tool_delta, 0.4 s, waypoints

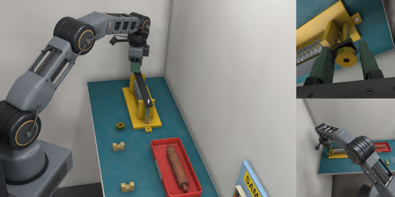R -1 770 1244, 1 100 0, 12 0 99, 42. Camera 898, 4 60 80, 100 -6 0

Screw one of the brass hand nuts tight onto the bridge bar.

R499500499500501390500
